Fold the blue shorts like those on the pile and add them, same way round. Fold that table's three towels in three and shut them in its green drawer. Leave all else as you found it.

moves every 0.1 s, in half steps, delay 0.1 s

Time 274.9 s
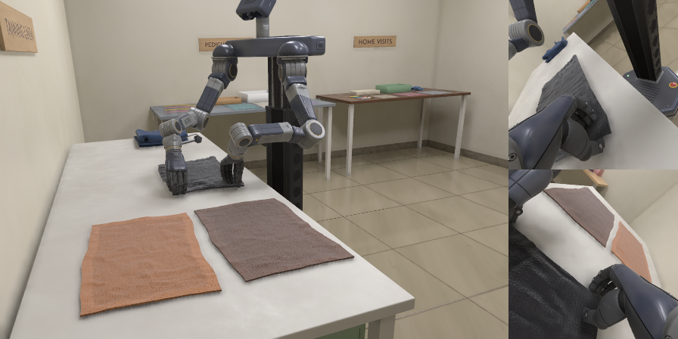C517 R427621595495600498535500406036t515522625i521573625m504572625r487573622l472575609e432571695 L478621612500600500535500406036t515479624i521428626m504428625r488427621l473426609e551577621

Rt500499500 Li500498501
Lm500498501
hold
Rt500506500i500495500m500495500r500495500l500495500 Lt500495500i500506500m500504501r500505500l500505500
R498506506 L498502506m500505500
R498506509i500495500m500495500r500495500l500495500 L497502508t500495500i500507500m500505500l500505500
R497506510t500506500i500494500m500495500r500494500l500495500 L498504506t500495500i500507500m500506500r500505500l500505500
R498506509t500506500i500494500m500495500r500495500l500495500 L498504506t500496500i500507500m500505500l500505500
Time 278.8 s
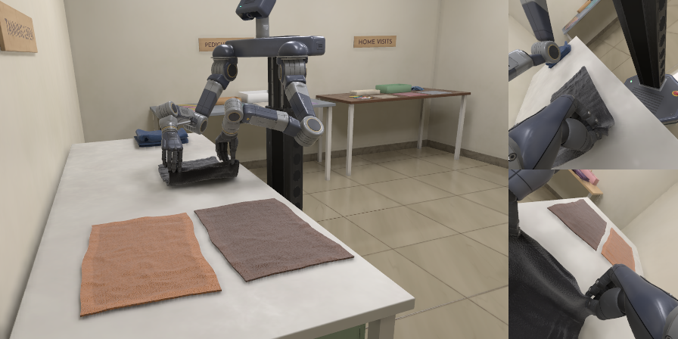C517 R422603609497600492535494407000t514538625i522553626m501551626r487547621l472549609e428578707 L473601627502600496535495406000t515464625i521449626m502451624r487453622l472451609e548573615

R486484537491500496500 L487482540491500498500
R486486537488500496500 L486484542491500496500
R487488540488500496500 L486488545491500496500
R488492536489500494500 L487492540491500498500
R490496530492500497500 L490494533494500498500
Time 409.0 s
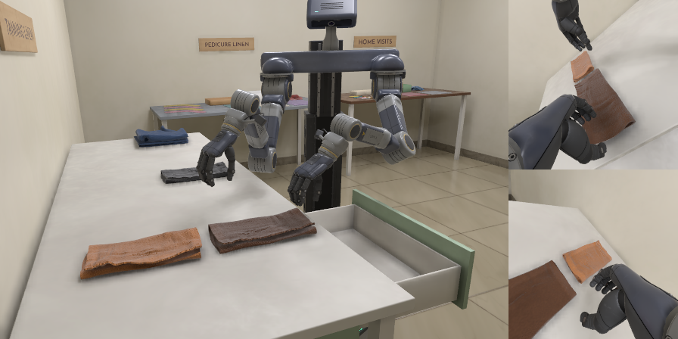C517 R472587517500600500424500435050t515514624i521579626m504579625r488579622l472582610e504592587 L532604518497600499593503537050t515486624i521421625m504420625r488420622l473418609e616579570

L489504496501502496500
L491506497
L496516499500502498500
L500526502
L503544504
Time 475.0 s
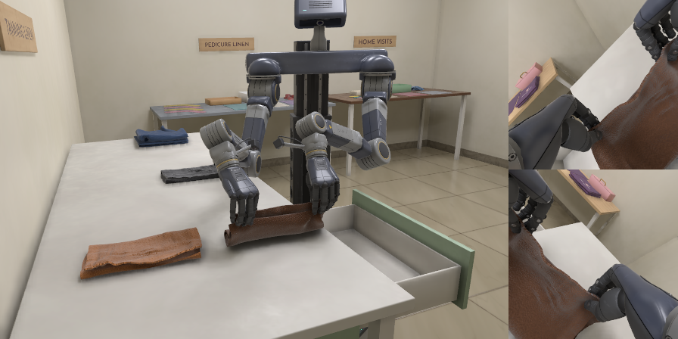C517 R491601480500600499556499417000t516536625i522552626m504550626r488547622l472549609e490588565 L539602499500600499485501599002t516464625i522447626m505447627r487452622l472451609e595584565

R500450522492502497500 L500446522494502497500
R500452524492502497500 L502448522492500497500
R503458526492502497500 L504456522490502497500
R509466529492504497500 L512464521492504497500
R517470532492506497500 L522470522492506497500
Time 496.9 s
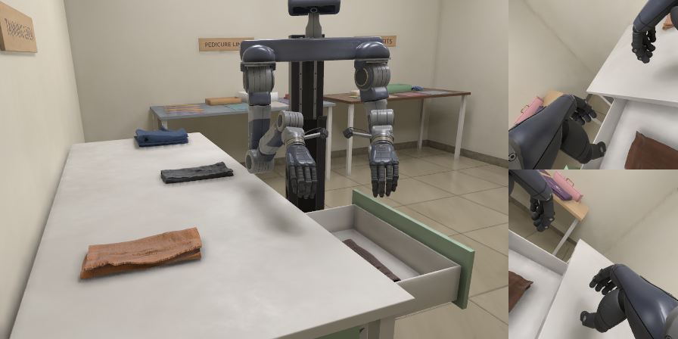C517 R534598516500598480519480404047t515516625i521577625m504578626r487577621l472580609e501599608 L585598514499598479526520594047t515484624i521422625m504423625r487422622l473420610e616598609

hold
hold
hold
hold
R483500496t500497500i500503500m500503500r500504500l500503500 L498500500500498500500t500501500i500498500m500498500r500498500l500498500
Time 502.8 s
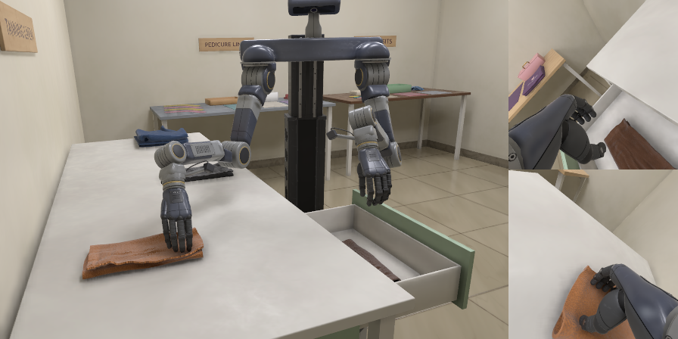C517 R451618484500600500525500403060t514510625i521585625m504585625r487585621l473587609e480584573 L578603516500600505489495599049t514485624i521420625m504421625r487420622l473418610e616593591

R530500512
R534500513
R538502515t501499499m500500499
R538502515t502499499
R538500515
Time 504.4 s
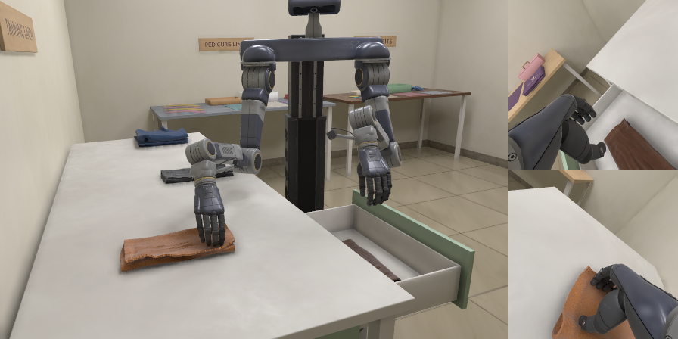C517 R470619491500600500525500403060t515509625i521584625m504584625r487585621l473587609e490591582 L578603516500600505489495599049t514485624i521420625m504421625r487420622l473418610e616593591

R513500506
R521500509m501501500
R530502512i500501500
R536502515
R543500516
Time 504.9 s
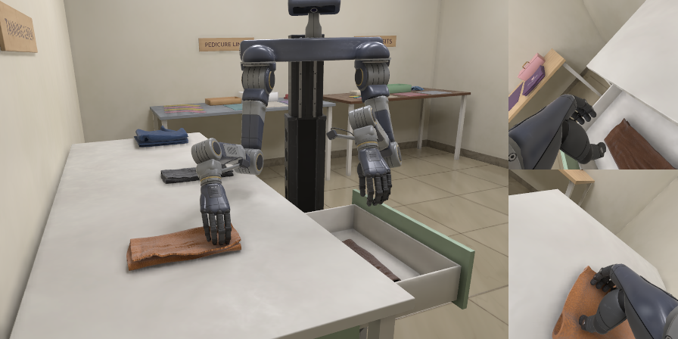C517 R476619493500600500525499403060t515509625i521584625m505585625r487585621l473587609e492593585 L578603516500600505489495599049t514485624i521420625m504421625r487420622l473418610e616593591

R545502518
R547502518
R547500520m499500500
R547502520
R545502518m499500501
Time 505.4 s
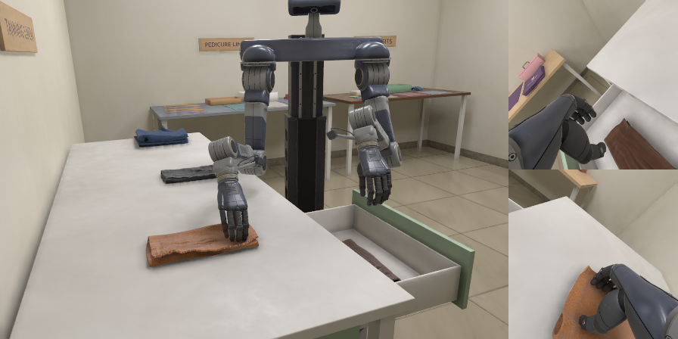C517 R488619497500600500525500403060t515509625i521584625m504585625r487585621l473587609e496596592 L578603516500600505489495599049t514485624i521420625m504421625r487420622l473418610e616593591

R545500518
R547502518
R547502518
R545502518m501500500
R547502520t501499499
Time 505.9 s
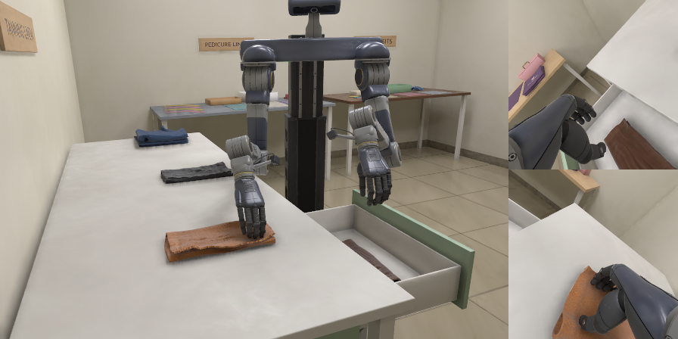C517 R499619502500600500525499403060t515509625i521584625m504584626r487585621l473587609e499597597 L578603516500600505489495599049t514485624i521420625m504421625r487420622l473418610e616593591

R547502520
R547502518
R545502518m500501499
R545502520
R545502518t501499501
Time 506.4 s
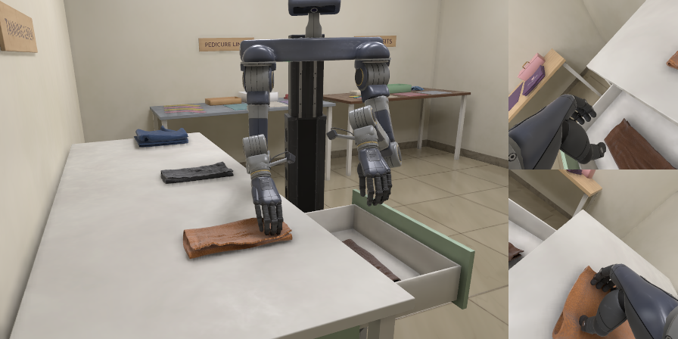C517 R511619506500600499525499403061t515509624i521584625m504585625r487585621l473587609e500598602 L578603516500600505489495599049t514485624i521420625m504421625r487420622l473418610e616593591

R547502518
R545500518
R539502517
R530502512m500500501
R521500509i500500501
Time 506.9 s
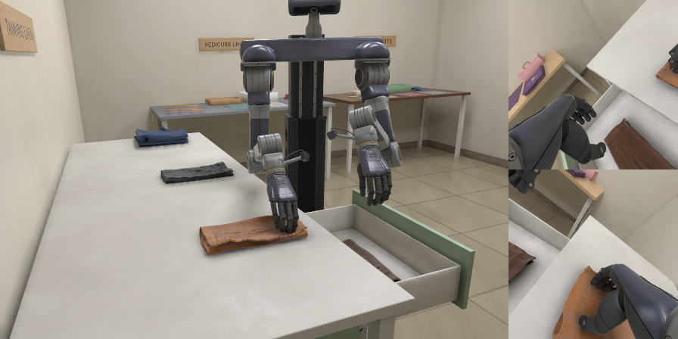C517 R521619510500600500525500403060t515509624i521584625m504585625r487585621l473587609e501599605 L578603516500600505489495599049t514485624i521420625m504421625r487420622l473418610e616593591

R513502506
R507502505
hold
hold
Ri500501499
R500492502t500504500i500499499m500496500r500496500l500496500 Lt501502500i500499500m500499500r500499500l500499499
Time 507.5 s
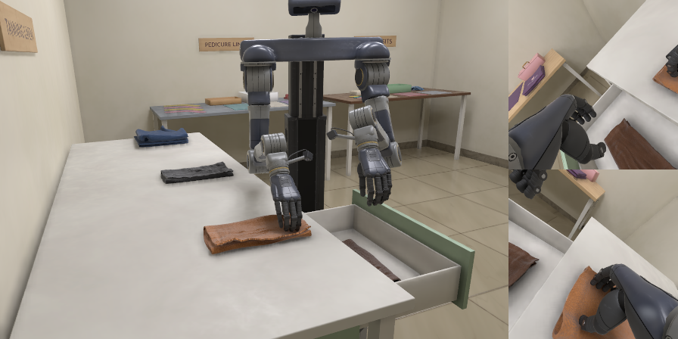C517 R522619511500600500525499403060t515509624i521584626m504584625r487585621l473587609e501599605 L578603516500600505489495599049t514485624i521420625m504421625r487420622l473418610e616593591

R498474500i500498499
R489462493500496500500t500508500i500497500m500498500r500494500l500495500 L496500499
R476456485502492502500t501522497i500488500m500494499r500495500l500496500 L485500496
R462460471504488501500t502532493i500483498m500491498r500495500l500496500 L466502490
R447468455504484501500t500495500i500501500m500499500r500502500l500502500 L443504482
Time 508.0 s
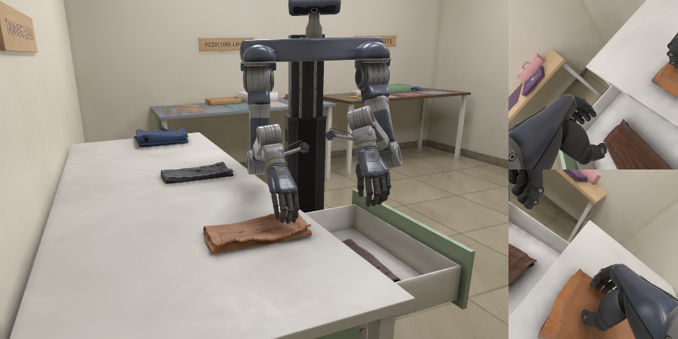C517 R518610507500600501531502405030t516530622i521573625m504577625r487578621l473580609e500597596 L575603514500600505489495599052t515487624i521420625m504420625r487419622l473417609e615592589

R438478448502484502500t499483502m500504500 L428506476500498500500
R438486448502484502500i500510501m500505501 L424506474
R441494454502486502500 L428504476
R446496459502488502500 L430504477500500502500
R448498463502488502500 L432504477e466470458
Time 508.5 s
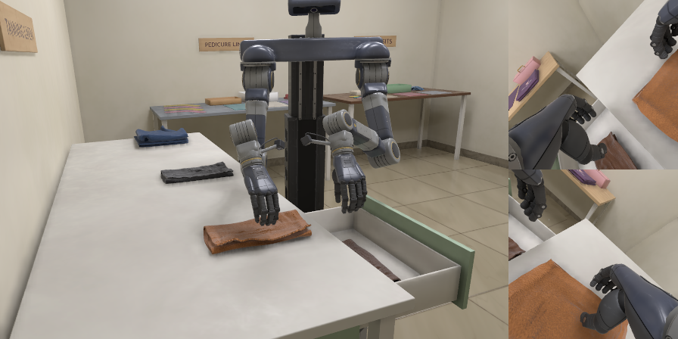C517 R501607493498600505544505410052t515514624i521580625m504580625r487581621l472583610e495591580 L555605507500600506488494599052t515487624i521420625m504420625r487419622l473417609e607585577

R450498462502488500500 L432504477500498502500e464468460
R450500462500488500500 L430506477
R451502464500488502500 L428506476
R456502472500490502500 L434504479
R467500478500492502500 L449502485
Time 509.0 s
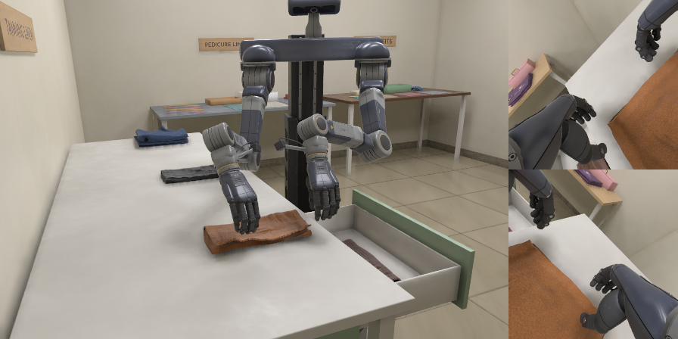C517 R488607484497600506553507415052t515513624i521580625m504580625r487581621l472583610e490585571 L537607501499600507487493599052t515487624i521420625m504420625r487419622l473417609e597578569

R482500488 L471500492
L490498497
R502498502
hold
hold
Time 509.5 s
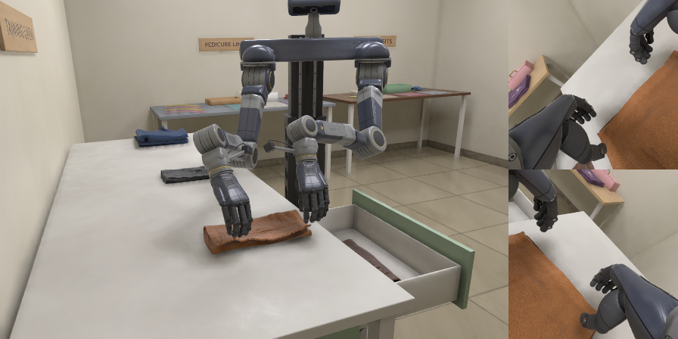C517 R485608481496600506555507417052t515513624i521580625m504580625r487581621l472583610e487582567 L531607499499600506487494599052t515487624i521420625m504420625r487419622l473417609e591574566

hold
hold
R505498503
hold
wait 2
R494504501 L496504499502500500500
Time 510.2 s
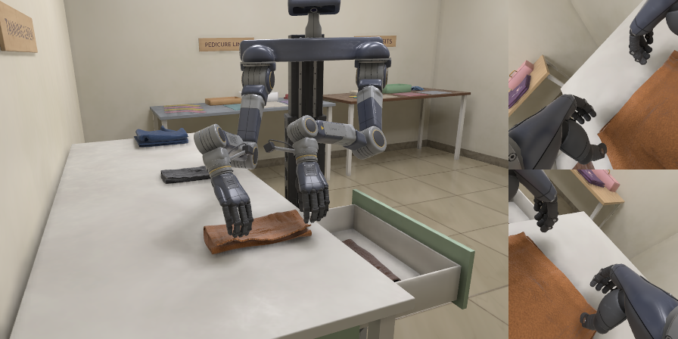C517 R485608481496600506555507417052t515513624i521580625m504580625r487581621l472583610e487582568 L531607499499600506487494599052t515487624i521420625m504420625r487419622l473417609e591574566

R486510500502500502500 L491512495
R480518499 L487520494502500502500
R480524499502500502500 L485526494504500501500
R486528498502500502500 L489528495504500501500
R492528499 L496530499
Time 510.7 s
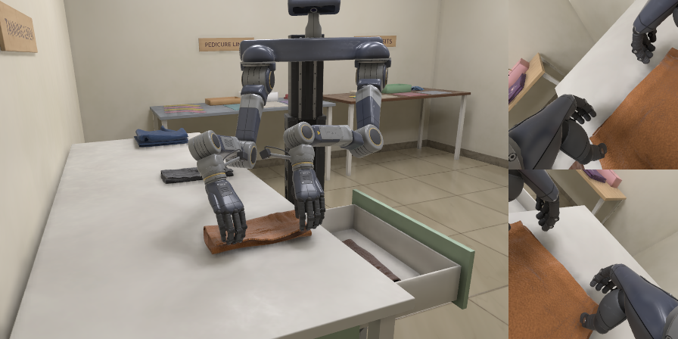C517 R480614481495600508555510417052t515513624i521580625m504580625r487581621l472583609e486581567 L528614497499599510487490599052t515487624i521420625m504420625r487419622l473417609e588572566

R498524502 L500526502
R503518504 L503518504500500500500
R502508502 L502510502
L502502502
hold
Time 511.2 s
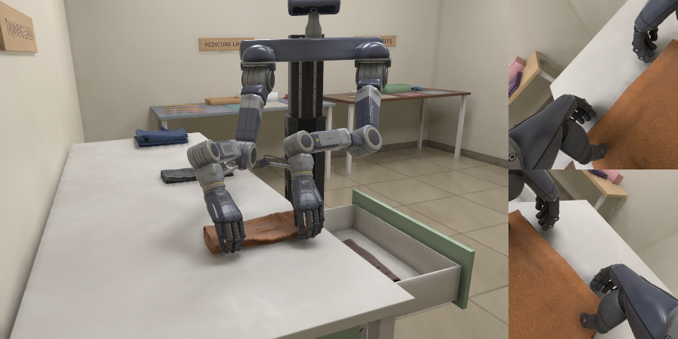C517 R480618480495599508555510417052t515513624i521580625m504580625r487581621l472583610e486582568 L528618497499599510487489599052t515487624i521420625m504420625r487419622l473417609e587573566

hold
hold
R503500504 L502502502
R503502504 L501504504
R500504502 L501504504
R500502502 L500504502
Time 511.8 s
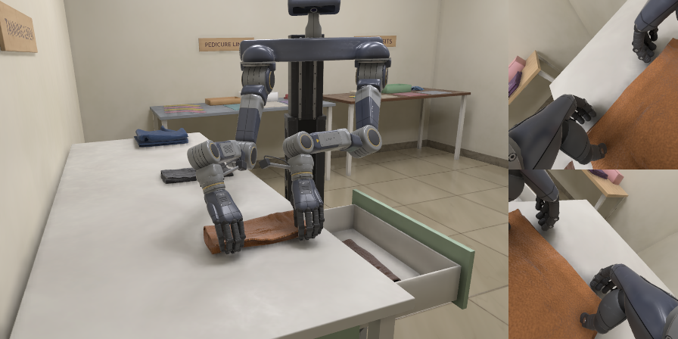C517 R480619481494599508555510417052t515513624i521580625m504580625r487581621l472583610e486582568 L528619497499599510487489599052t515487624i521420625m504420625r487419622l473417609e587573567

R500500502 L502504502
R503502504
L503502504
R502502502
R500502502 L502502502t499500500
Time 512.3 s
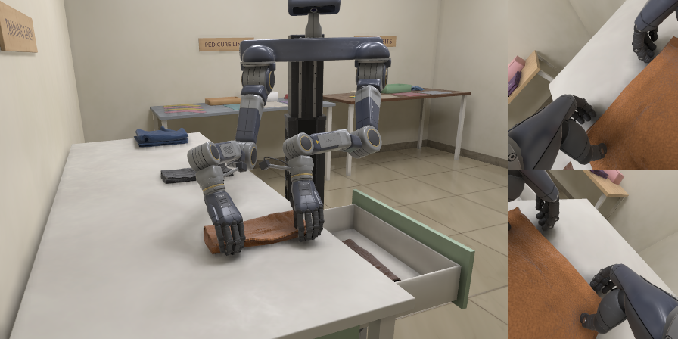C517 R480620481495599508555510417052t515513624i521580625m504580625r487581621l472583610e486582568 L528620497499599510487489599052t515487624i521420625m504420625r487419622l473417609e587574567

R500502502 L502502502
hold
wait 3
R502502502 L502502502
R502504502t500499500
R501504504
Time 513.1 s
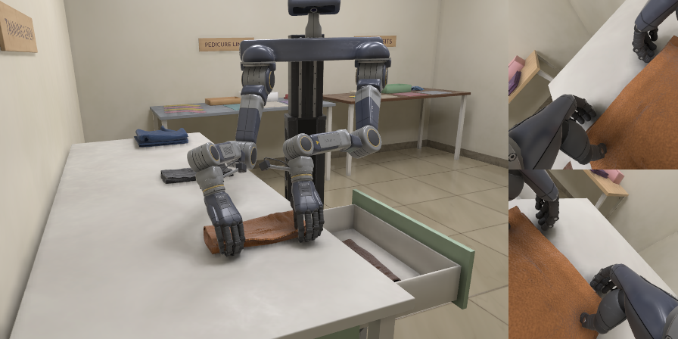C517 R480620481494599508555510417052t515513624i521580625m504580625r487581621l472583609e486582568 L528620497499599511487489599052t515487624i521420625m504420625r487419622l473417609e587574567

L502502502t500500501
R501504504 L502504502
hold
Lt499500500
L501504504
Rt500499501
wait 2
R501506504t500505500i500495500m500495500r500495500l500496500 Lt500495500i500505500m500505500r500505500l499507500
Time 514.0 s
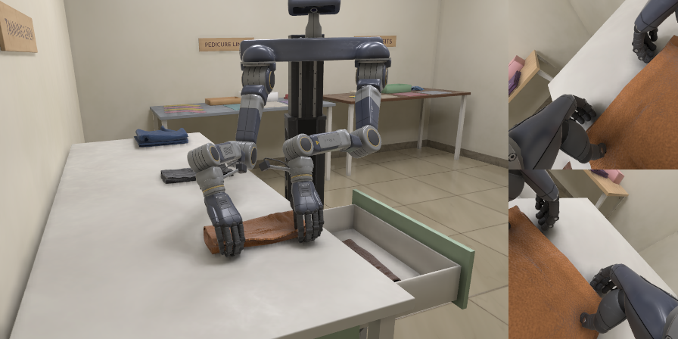C517 R480620481494599508555510417051t515514625i521580625m504580625r487581621l472583610e486582568 L527621497499599511487489599051t515486625i521420625m504420625r487419622l473417609e587573567

R499506506 L503504506
R499504508i500495500m500495500r500495500 L501502508m500505500r500505500l500506500
R499504508t500504500i500495500m500495500r500495500l500496500 L501504508t500496499i500504500m500505500r500505500l500506500
R499506506t500504500i500495500m500495500r500495500 L501504508t500496499i500504500m500505500r500505500l500506500
R497506506t500504500i500495500m500495500r500495500l500496500 L503504508t500496500i500504500m500505500r500505500l500506500
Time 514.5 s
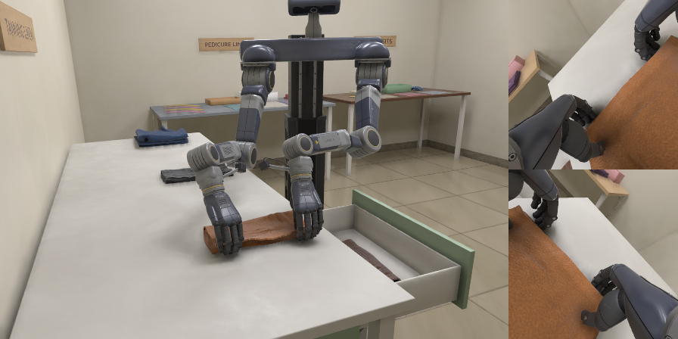C517 R479620482494599509555510417039t515518625i521572625m504572625r487573621l472577609e486583569 L527620498499599511487489599039t515481624i521426625m504428625r487427622l472427609e587574567

R497506508t500504500i500495500m500495500r500495500l500496500 L503504508i500504500m500505500r500505500l500505500
R499506508t500504500i500495500m500495500r500495500l500496500 L501504508t500497500i500504500m500505500r500505500l500505500
R499506508t500504500i500495500m500495500r500495500l500496500 L501506508t500496500i500504500m500505500r500505500l500505500
R497506508t500504500i500495500m500495500r500495500l500496500 L501506508t500496500i500504500m500505500r500505500l500505500
R497506508t500504500i500495500m500495500r500495500l500495500 L501506508i500504500m500505500r500505500l500504500
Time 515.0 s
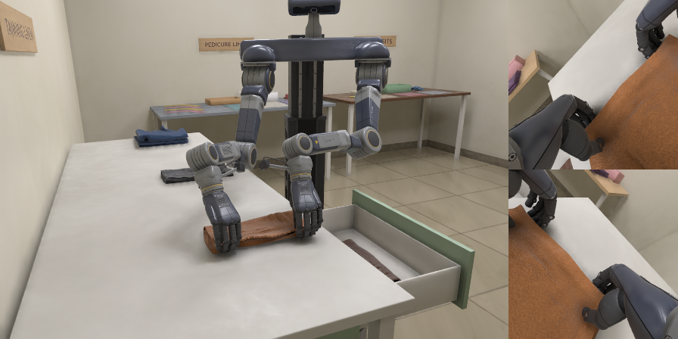C517 R478620483494599508555510417026t515524624i521565626m504565625r487566621l472571610e486583570 L527620500498599511487489599027t515476624i521432625m504435625r487435622l472435609e588575568

R499506508t500504500i500494500m500495500r500495500l500495500 L501506508t500496500i500504500m500505500r500505500l500504500
R499506508t500504500i500494500m500495500r500495500l500494500 L501506510i500505500m500505500r500505500l500504500
R497506508t500504500i500494500m500494500r500495500l500494500 L501506510t500496500i500505500m500506500r500506500l500504500
R497506508t500505500i500493499m500494499r500495500l500494500 L503506510t500496501i500505500m500506500r500506500l500504500
R497508508i500492499m500493499r500495500l500494500 L503506510i500506500m500506500r500506500l500504500
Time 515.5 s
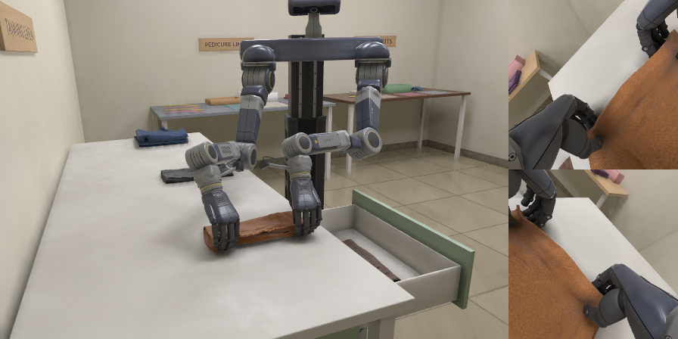C517 R478620484494599508555510417016t515528624i521559626m504559626r487558622l472562610e486584571 L527620501498599510487490599019t515472624i521437626m504441626r487443622l472441609e588576569

R495506509t500500501i500492499m500493499r500495500l500494500 L503506510t500495500i500507500m500507499r500506500l500504500
R495506509502500500500t500499500i500493499m500494499r500495500l500494500 L501508510t500492499i500507499m500508498r500506500l500504500
R495506509i500492499m500493499r500495500l501494500 L501508510t500496499i500509499m500506498r500506499l500504500
R497506506500500500500i500496499m500493499r500494500l501494500 L503508508i500509499m500503499r500506499l500504500
Rm500493499r500494500l501494499 Lt500487497i499507498m501505498r500502499
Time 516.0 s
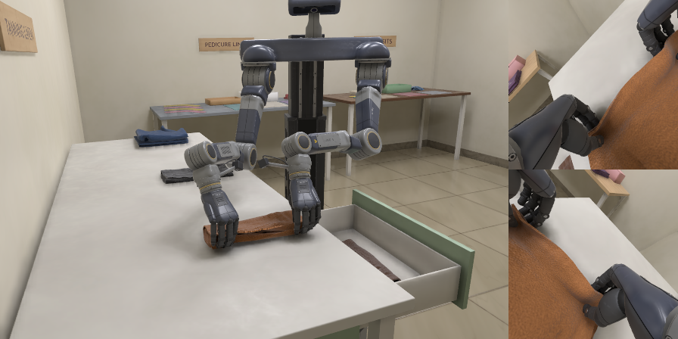C517 R477620485494599509555510417011t516527624i522554627m504552626r487551622l472553610e486584571 L527620502498599510487490599015t515474625i522442627m503445626r487451622l472447609e588576569

Rt500511498i499492497m501497498 Lt502470490i499515494m501509496
Rt502528491i498483493m501494495 Lt505456480i498522489m501513493l500501500
Rt504541482i497475489m501490493 Lt506456477i498523488m501513493r500501500
Rt505543478i496474487m501488493 Lt505460478l500501500
Rt504543478m501487493 Li498523488l500501500
